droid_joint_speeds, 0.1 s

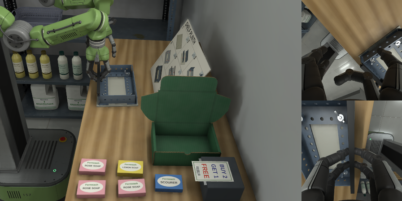R joints 1 -23 56 79 122 145 -64, 433 -202 63, 0 0 -100, -100 -10 0, 3, tips 18 -9 145, 18 10 145, -18 9 145, -18 -9 145. L joints -33 -11 69 48 121 146 -66, 427 -26 95, -7 5 -100, 76 -65 -9, 115, tips 19 66 147, 18 -65 147, -18 -65 147, -18 -22 98. Torso joints 829. Base. Camera 567 -1304 791, 7 79 -61, 100 -4 6

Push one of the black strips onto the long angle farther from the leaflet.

[0.01, 0.08, -0.19, 0.02, 0.14, -0.18, 0.13, 1.00, 0.000, 0.000, 0.000, 0.000, 0.000, 0.000, 0.000, 0.000, 0.000, 0.000, 0.000, 0.000, 0.00, 0.01, -0.01, -0.01, 0.00, 0.00, 0.00, 0.09, 0.000, 0.000, 0.000, 0.000, 0.000, 0.000, 0.000, 0.000, 0.000, 0.000, 0.000, 0.000, 0.000, 0.000, 0.000, 0.00]
